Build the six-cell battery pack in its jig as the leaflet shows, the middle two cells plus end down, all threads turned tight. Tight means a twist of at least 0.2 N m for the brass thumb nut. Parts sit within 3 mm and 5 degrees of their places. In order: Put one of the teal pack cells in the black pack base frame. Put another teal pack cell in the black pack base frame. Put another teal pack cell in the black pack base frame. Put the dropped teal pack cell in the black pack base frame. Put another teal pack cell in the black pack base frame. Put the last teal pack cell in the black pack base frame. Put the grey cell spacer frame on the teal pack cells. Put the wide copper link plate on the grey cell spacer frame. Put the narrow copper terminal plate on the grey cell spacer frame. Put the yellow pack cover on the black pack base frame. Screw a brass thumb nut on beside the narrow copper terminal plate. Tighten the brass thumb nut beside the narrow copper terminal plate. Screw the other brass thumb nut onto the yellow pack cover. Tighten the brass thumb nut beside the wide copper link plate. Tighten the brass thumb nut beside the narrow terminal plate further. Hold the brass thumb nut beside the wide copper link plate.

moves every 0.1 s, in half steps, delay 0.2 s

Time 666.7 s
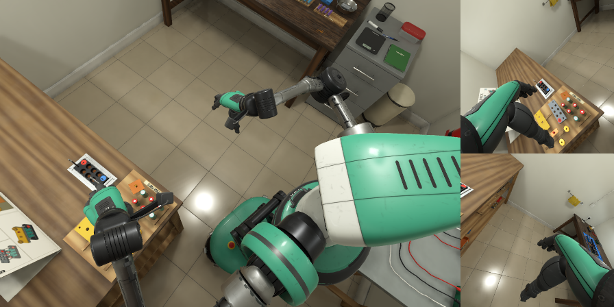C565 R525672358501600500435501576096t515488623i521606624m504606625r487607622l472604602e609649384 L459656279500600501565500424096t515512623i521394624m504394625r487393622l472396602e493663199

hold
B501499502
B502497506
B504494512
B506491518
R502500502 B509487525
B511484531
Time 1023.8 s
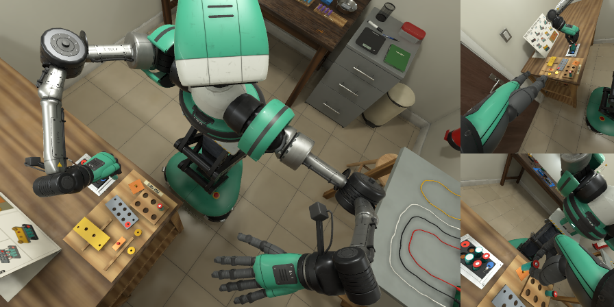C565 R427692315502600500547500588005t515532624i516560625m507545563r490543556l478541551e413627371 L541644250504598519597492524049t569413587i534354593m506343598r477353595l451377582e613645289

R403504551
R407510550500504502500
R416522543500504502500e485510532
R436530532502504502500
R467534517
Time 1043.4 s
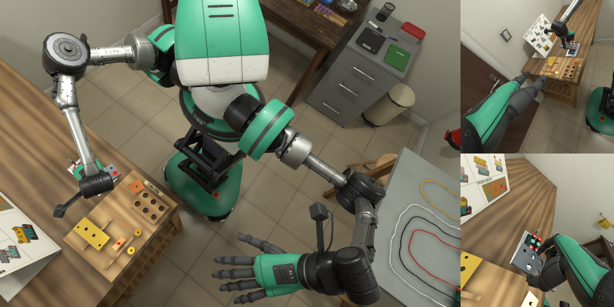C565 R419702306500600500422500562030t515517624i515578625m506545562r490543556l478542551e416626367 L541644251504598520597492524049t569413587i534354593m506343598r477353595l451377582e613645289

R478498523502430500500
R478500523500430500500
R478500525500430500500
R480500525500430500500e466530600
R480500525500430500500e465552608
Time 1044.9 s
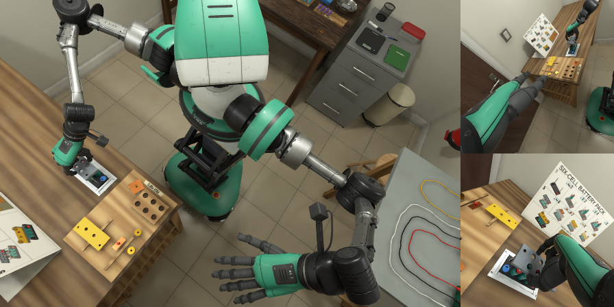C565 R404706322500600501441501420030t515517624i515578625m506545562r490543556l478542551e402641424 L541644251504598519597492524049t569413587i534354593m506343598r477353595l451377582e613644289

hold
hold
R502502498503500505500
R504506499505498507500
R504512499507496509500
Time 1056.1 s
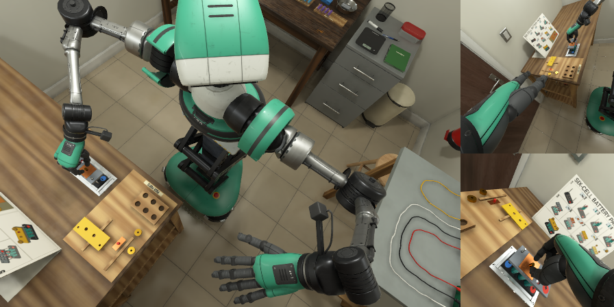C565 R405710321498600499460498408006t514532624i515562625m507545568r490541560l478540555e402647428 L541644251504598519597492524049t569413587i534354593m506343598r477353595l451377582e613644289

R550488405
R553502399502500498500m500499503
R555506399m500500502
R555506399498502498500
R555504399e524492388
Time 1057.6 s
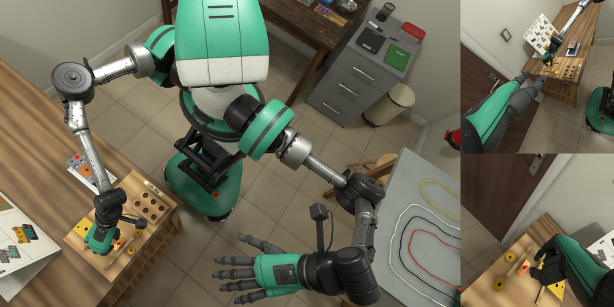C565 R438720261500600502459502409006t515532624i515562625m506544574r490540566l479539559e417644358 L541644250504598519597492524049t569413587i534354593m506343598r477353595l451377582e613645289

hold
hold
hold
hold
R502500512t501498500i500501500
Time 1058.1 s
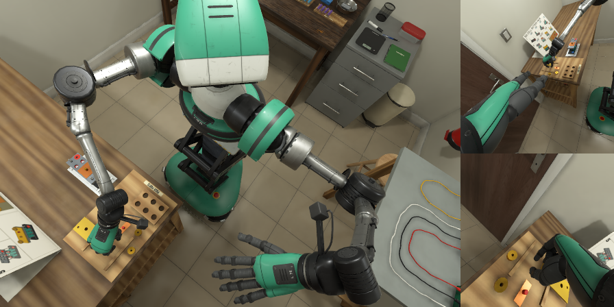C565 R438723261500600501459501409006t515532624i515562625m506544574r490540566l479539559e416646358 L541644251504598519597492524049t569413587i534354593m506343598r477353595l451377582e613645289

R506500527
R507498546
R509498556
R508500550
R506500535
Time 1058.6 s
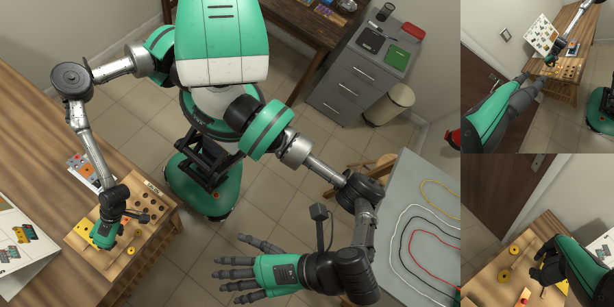C565 R439723266499600501459500409008t515530624i515563625m506544574r490540566l479539559e414645361 L541644250504598519597492524049t569413587i534354593m506343598r477353595l451377582e613645289

R503500519
hold
hold
hold
R502500514
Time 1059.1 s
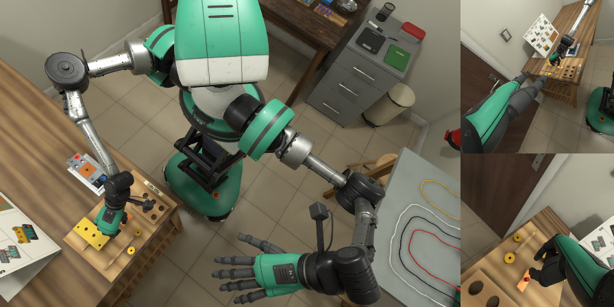C565 R440723274500600501459500409008t515530624i515563625m506544574r490540566l479539559e411644366 L541644251504598519597492524049t569413587i534354593m506343598r477353595l451377582e613645289

R505500529500502498500
R506500537
R505500535
R503500521
R501500508502500500500
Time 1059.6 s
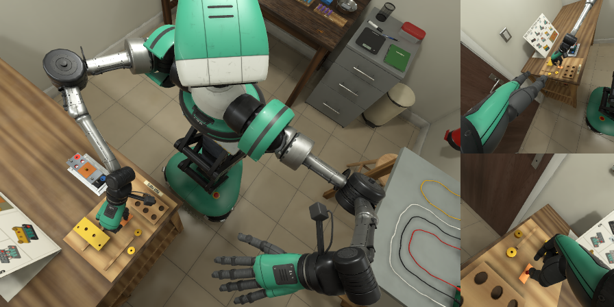C565 R441723279500600501458501409008t515530624i515563625m506544574r490540566l479539559e409643369 L541644251504598519597492524049t569413587i534354593m506343598r477353595l451377582e613645289

hold
hold
R500514498e503500494
R500528498500498500500
R502532500
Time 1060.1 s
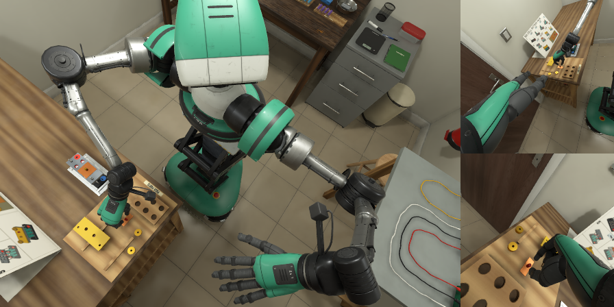C565 R441724281500600502458502409008t515530624i515563625m506544574r490540566l479539559e408643371 L541644250504598519597492524049t569413587i534354593m506343598r477353595l451377582e613645289

R502526502
R500514500
hold
hold
hold
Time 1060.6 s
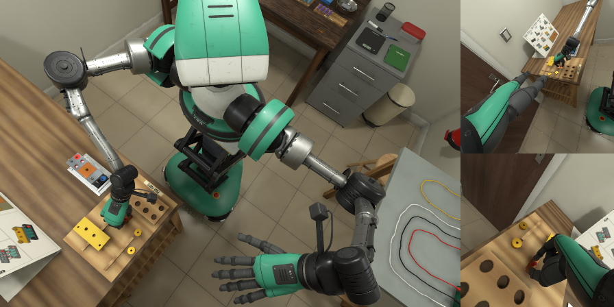C565 R441730281500600502459502409008t515530624i515563625m506544574r490540566l479539559e409645369 L541644251504598519597492524049t569413587i534354593m506343598r477353595l451377582e613645289

Rt500504500i500496500
hold
hold
Rt500504500i501496500
Ri500496500
Rt499503500
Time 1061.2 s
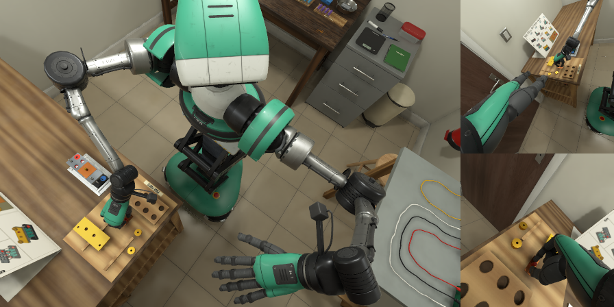C565 R441730281500600502459502409003t516534624i516559625m506544574r490540566l479539559e409645369 L541644251504598519597492524049t569413587i534354593m506343598r477353595l451377582e613645289

Rt499500500i499500500
Rt500504499i501496499m500500499
Rt501508497i501492497m500500497r500501498l500500498
Rt501511497i502489496r500500497
R500490500t501510497m500500497l501500497
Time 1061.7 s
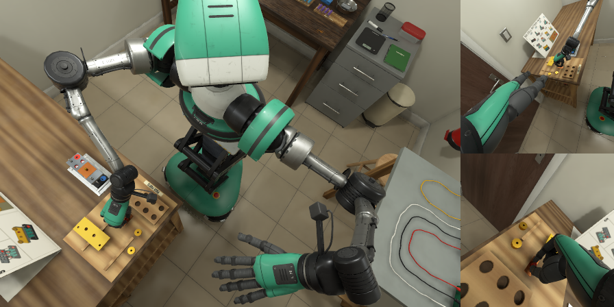C565 R441730281500600502459502409000t515536624i516557626m506544574r490540566l479539559e409645369 L541644251504598519597492524049t569413587i534354593m506343598r477353595l451377582e613645289

R500474500t501511497m500500497r500500497
R500446502t501507498i501493498m500500497r500500497l501501498
R497418504t500504499i500496499m500500497l500500498
R490402515t501504499m500500497r500501497l500500498
R477398529i501495498m500500497l500501498
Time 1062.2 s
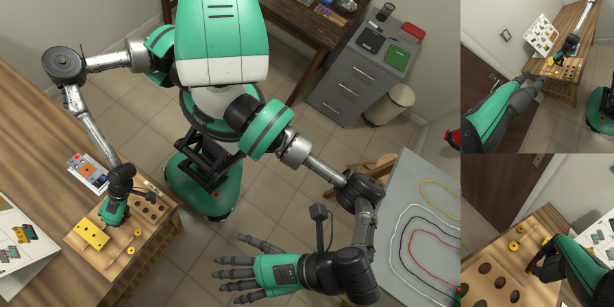C565 R441722281500600501459501409000t515537624i516556625m506544569r490540561l479540555e408643370 L541644250504598519597492524049t569413587i534354593m506343598r477353595l451377582e613645289

R458414546
R439438563500498500500t501506498i501494498r500501499e479472592
R427464575t501507498i501493498m500500499r500501499e477492604
R424486583t501509497i501492497m500500498r500501498l500501499
R422500585502500500500t501509497i502490497l500501498
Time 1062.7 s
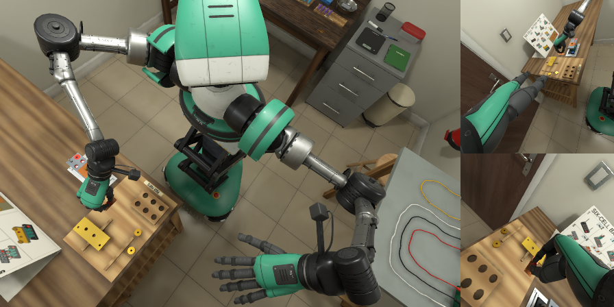C565 R431701292500600501460501409000t516537624i516556625m506544566r490541559l479541553e404632386 L541644250504598520597492524049t569413587i534354593m506343598r477353595l451377582e613645289

R422504585502498502500t501510496i502489496m500501498r500501498
R422506585
R422506585t501508497i501492497
R424510581t501507498i501493497m500500499
R431518574t501506498i501494498
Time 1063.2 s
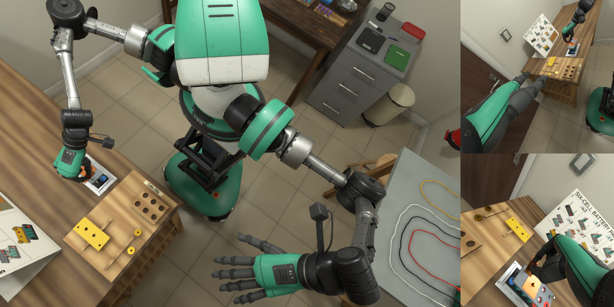C565 R410701314499600501461501408000t516537624i517555625m506545564r490542556l478542551e401639416 L541644251504598519597492524049t569413587i534354593m506343598r477353595l451377582e613644289

R448530557502498500500t500505499i500495499m500499500
R471538530t500504499i500496499m500499502r500500501l501499501
R491532509m500499503r500500502l501499502
R498516500t501504499r500499502
Rm500500502
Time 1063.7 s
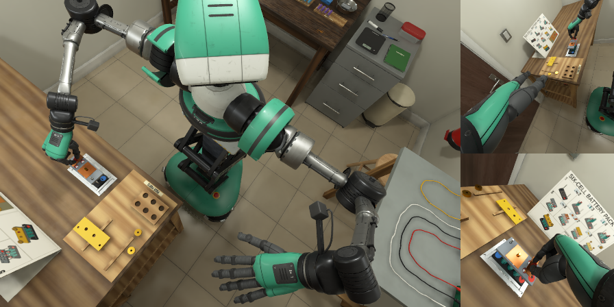C565 R397708328499600501462501408000t515536624i516556626m506544564r490542557l479541552e404649434 L541644251504598519597492524049t569413587i534354593m506343598r477353595l451377582e613644289

hold
hold
R500502500496502501500
R500504498494504501500
R502510498494504501500
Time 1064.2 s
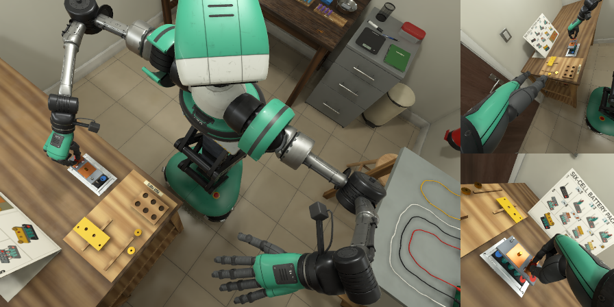C565 R397709328499600501461501408000t516536624i516556625m506544567r490542559l479541553e404649434 L541644251504598519597492524049t569413587i534354593m506343598r477353595l451377582e613644289

R502512498493502503500
R500516500496502501500
R500516502
hold
R500502500
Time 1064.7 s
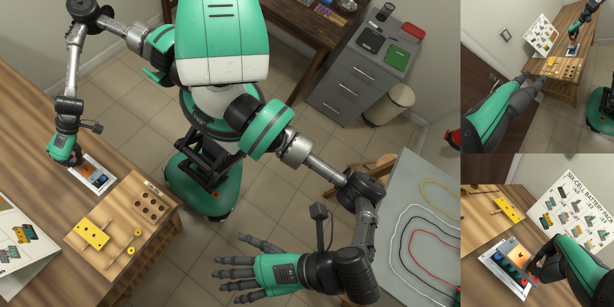C565 R397712327498600497459496409000t516536624i516556625m506544567r490542559l479541553e405650435 L541644251504598519597492524049t569413587i534354593m506343598r477353595l451377582e613644289

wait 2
Rt500502499i500498499
Rt500499500i500500501
Ri500501500
Rt500498500i500502500
Rt500498500i500502499
R500500500t500497500i499503500
Ri499504500m500500502r500500502l500500502
Rr500500503l500499504
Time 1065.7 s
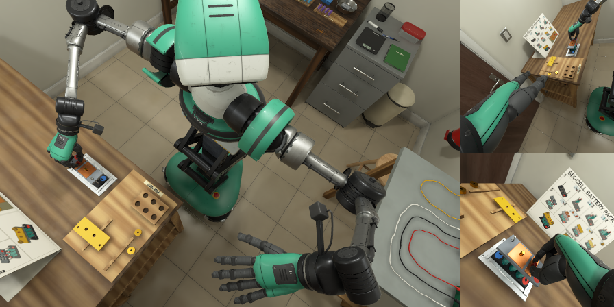C565 R397713327498600497459496409002t515534624i516558625m506544567r490542559l479541553e405651435 L541644251504598519597492524049t569413587i534354593m506343598r477353595l451377582e613644289

Ri500503500m500500502r500500504
Rm500500502l500499504
R500494500i500501500m500500502r500500502
R500484500m500500502r500500502
R500472500m500500502
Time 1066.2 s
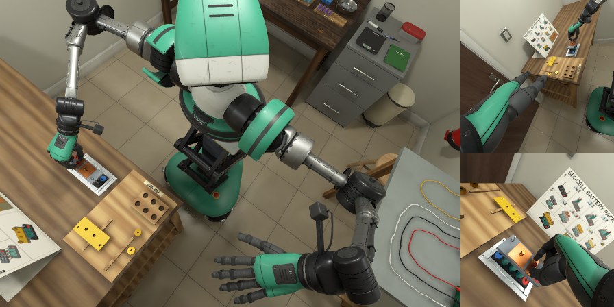C565 R397713327498600497459496409006t515532624i516562625m506544569r490541563l479540557e405651435 L541644251504598519597492524049t569413587i534354593m506343598r477353595l451377582e613644289

R500460500m500500502r500500502l501500501
R500458500m500500502r500499501
R502466502
R502478500m500500502r500499501
hold
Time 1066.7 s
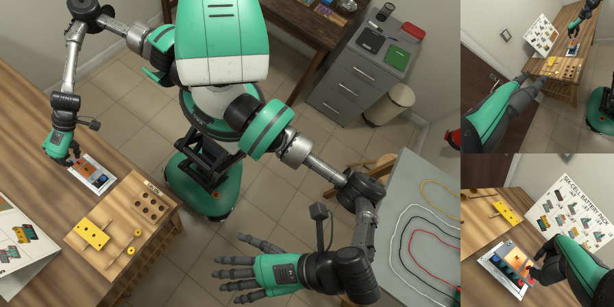C565 R397706327498600497459496409007t515532624i516562625m507544572r490541565l479539559e405650436 L541644251504598519597492524049t569413587i534354593m506343598r477353595l451377582e613644289

Rm500499501
hold
hold
R504496486500502500500t500494500i500506500
R509492469t500488500i500512500
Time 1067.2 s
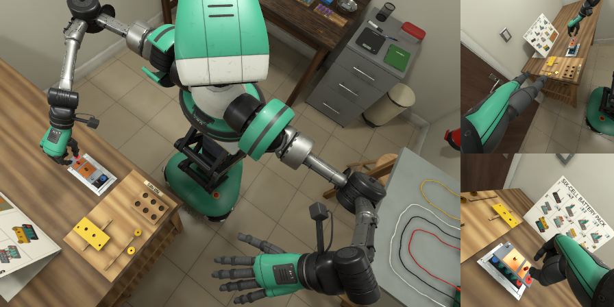C565 R397703327498600497459496409006t515532624i516562625m507543574r490540566l479539560e405649436 L541644251504598519597492524049t569413587i534354593m506343598r477353595l451377582e613644289

R515494442500504498500t500483500i500516500e480468436
R521500418499508494500t500484500i500516500e476458411
R526504401499510494500t500489500
R529506395499510494500
R532504392499510496500
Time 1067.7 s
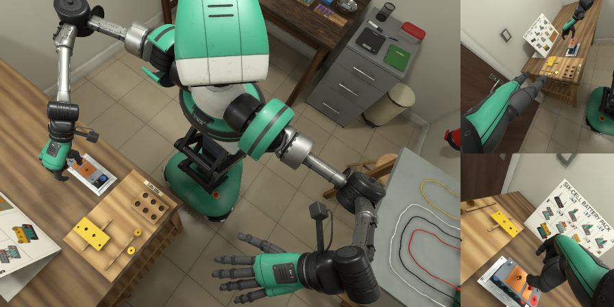C565 R401703311501600497454498411035t515513624i516582625m507543574r490540566l479539560e400642418 L541644251504598519597492524049t569413587i534354593m506343598r477353595l451377582e613644289

R531504394497510495500
R529504393497508495500e512488386
R529510395497508493500
R528526401499508496500
R524548413499508496500
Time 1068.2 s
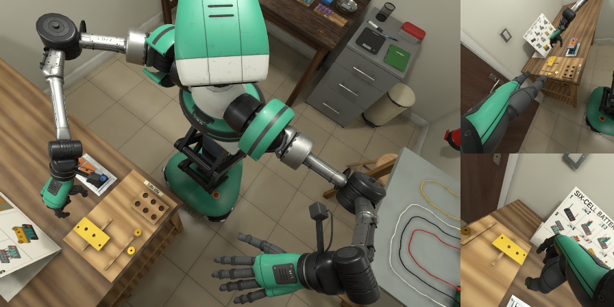C565 R410704283506600496447500415038t515510624i516583625m507543574r490540566l479539560e402638388 L541644251504598519597492524049t569413587i534354593m506343598r477353595l451377582e613644289

R516570440498506498500
R507584467496504497500
R502574488
R498552500498502500500
R498526502
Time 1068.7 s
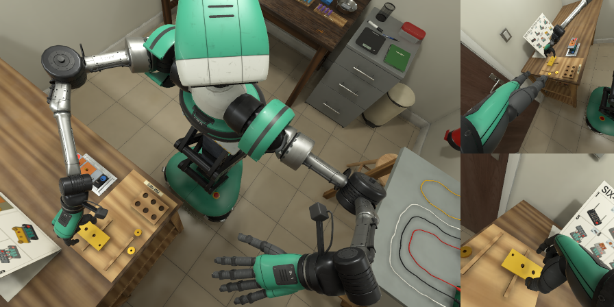C565 R414720269508600495443501418038t515510624i516583625m507543574r490540566l479539560e407645373 L541644250504598519597492524049t569413587i534354593m506343598r477353595l451377582e613644289

hold
hold
hold
R500516502
R500530502
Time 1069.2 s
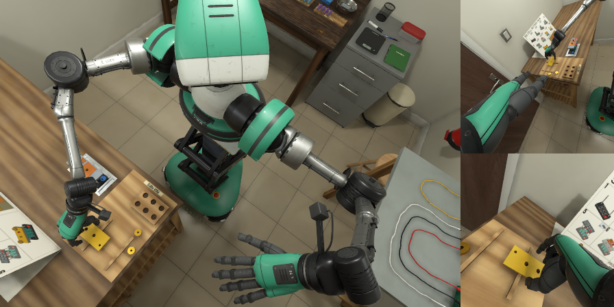C565 R414725269508600495443500418038t515510624i516583625m507543574r490540566l479539560e407648371 L541644251504598519597492524049t569413587i534354593m506343598r477353595l451377582e613644289

R500534500
R498526500
R500514500500500502500
hold
hold
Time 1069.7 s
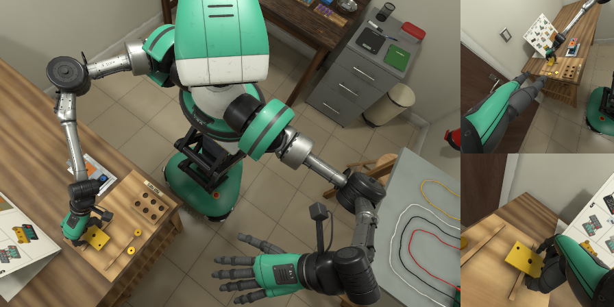C565 R414731269508600495443500418038t515510624i516583625m507543574r490540566l479539560e407651370 L541644250504598519597492524049t569413587i534354593m506343598r477353595l451377582e613644289

hold
Rt500507500i500495500
hold
hold
Rt500499500i499500500
Rt500506499i500493499m500500499r500500499l500500499
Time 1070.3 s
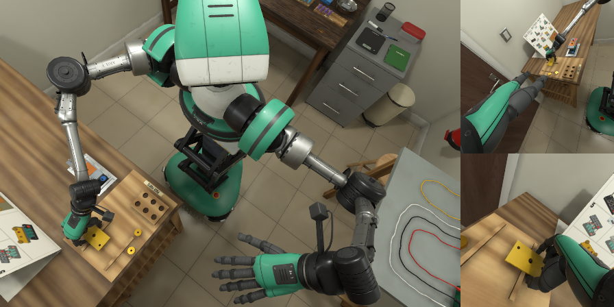C565 R414731269508600495443500418032t515515624i516580625m507543574r490540566l479539560e407651370 L541644251504598519597492524049t569413587i534354593m506343598r477353595l451377582e613644289

Rt501513498i501485498m500500497r500500497l500500497
Rt501519497i502481497
Rm500500497r500500497
R500490500t501520497i502481497m500500497r500500497l501500498
R500472500m500500497l501500498
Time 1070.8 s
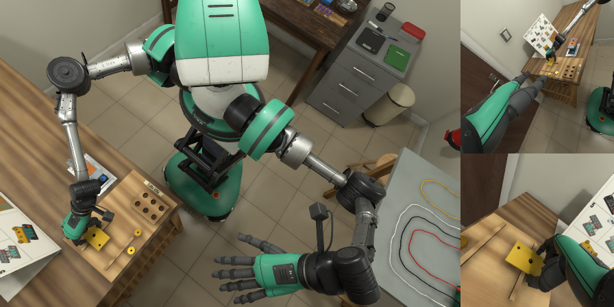C565 R414731269508600495443500418029t515516624i515578625m507543572r491540564l479539557e407651370 L541644251504598519597492524049t569413587i534354593m506343598r477353595l451377582e613644289

R500444502m500500497r499500497l501500498e496468514
R499418506m500500497r499500497l500500498e495454519
R497402522502500502500e493448531 Le502500502
R491400541m500500497r500501497l500500498e488446547
R487416567504500503500e481458568
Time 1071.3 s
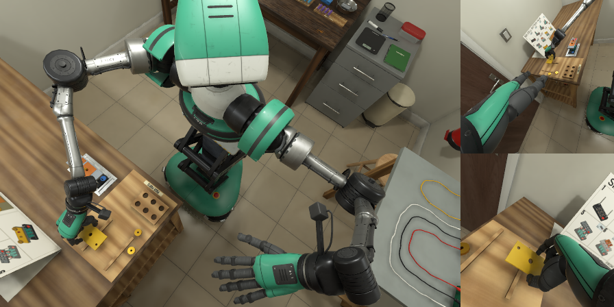C565 R414721270508600494443500418029t515517624i515578625m507543567r490540560l479540554e407646372 L541644251504598519597492524049t569413587i534354593m506343598r477353595l451377582e613645288

R484444591504502503500e480470588
R479468606504502503500m500501498r500501499l500501499 Le502498502
R476490612506502503500
R476500614506502503500
R477506616506502503500m500501499r500502499l500501499
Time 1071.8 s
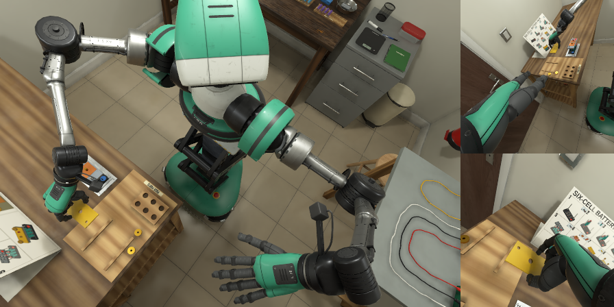C565 R410703288504600496442499419029t515517624i515578625m507544564r490541557l479540552e402636392 L541644251504598520597492524049t569413587i534354593m506343598r477353595l451377582e613645289

R478508614505502505500
R479510608505502505500
R482516584506500503500
R490526551
R494528523504500501500
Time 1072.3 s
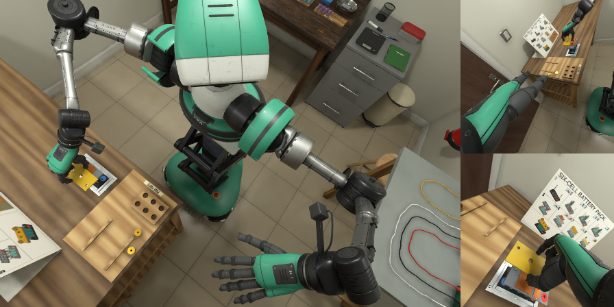C565 R403704319500600499440499420030t515517624i515578625m507545562r490543556l478541551e402643424 L541644251504598519597492524049t569413587i534354593m506343598r477353595l451377582e613644289

hold
hold
hold
hold
R500508500
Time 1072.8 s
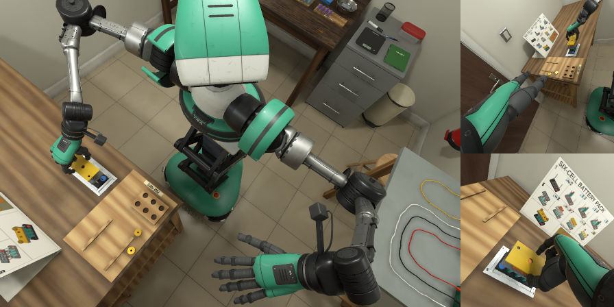C565 R402708324500600501440501420030t515517624i515578625m507545562r490543556l478541551e402645427 L541644250504598519597492524049t569413587i534354593m506343598r477353595l451377582e613644289

R500518498502502500500
R500524498
R500522500
R500522502
R500518500
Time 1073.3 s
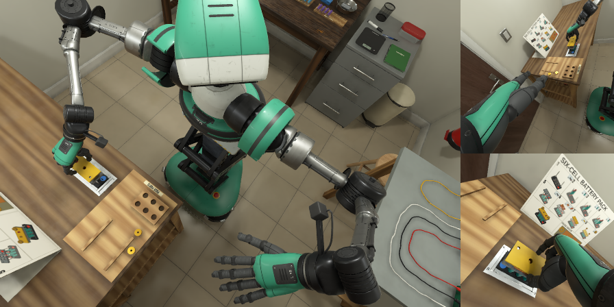C565 R402712324500600502440502420030t515517624i515578625m507545562r490543556l478541551e401646425 L541644251504598519597492524049t569413587i534354593m506343598r477353595l451377582e613644289

R500512500
hold
hold
Rt501510499i501490499
Rt501500500i500499500
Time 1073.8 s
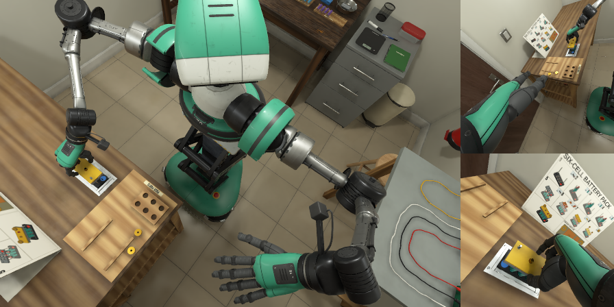C565 R402715324499600502440501420031t515516624i515578625m507545562r490543556l478541551e401646425 L541644251504598519597492524049t569413587i534354593m506343598r477353595l451377582e613644289

Rt500499500i500501500
Rt500499500i500502500
Rt500498500i500502500
Rt500497500i500502500
Rt500495500i500504500m500499504r500499504l500500502
Ri500503500m500498507l500499503
Rt500498500i500501500m500499508r500498507l501498506
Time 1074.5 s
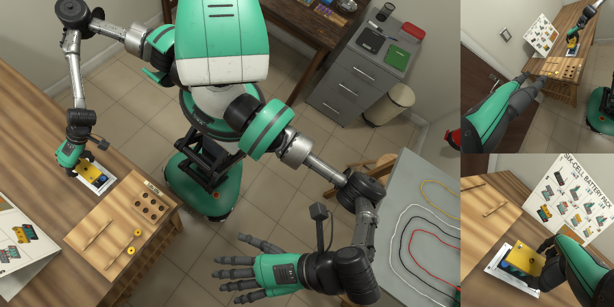C565 R402715324500600502440502420036t515512624i515582625m507545563r490543556l478541551e401646425 L541644251504598519597492524049t569413587i534354593m506343598r477353595l451377582e613644289

Rm500499507
R500492500m500500505r499500503l500500503
R500482500r500500502l500500502
R500468500r500500502l500500502
R502454500l501499502
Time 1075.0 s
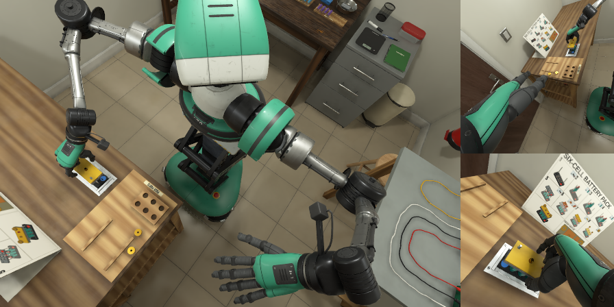C565 R402714324500600502440501420038t515510624i515583625m507543573r490541563l478540557e401646425 L541644251504598519597492524049t569413587i534354593m506343598r477353595l451377582e613644289

R500450500m500500501r500500502
R500460500r500499501
R500474500
hold
hold
